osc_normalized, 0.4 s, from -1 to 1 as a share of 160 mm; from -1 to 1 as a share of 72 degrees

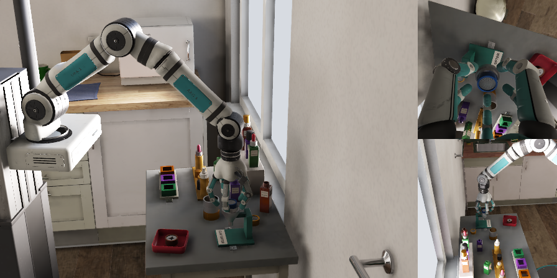R 654 -68 136, 0 0 -100, -89 46 0, 66, tips 0 -41 147, 39 -13 147, 24 33 147, -24 33 147, -39 -13 147. Camera 789 -1593 968, -12 92 -38, 99 12 -2

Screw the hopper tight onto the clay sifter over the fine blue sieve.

[-0.021, 0.031, 0.135, 0.000, 0.000, -0.024, 0.14, 0.000, 0.000, 0.000, 0.000, 0.000, 0.000, 0.000, 0.000, 0.000, 0.000, 0.000, 0.000, 0.000, 0.000, 0.000]
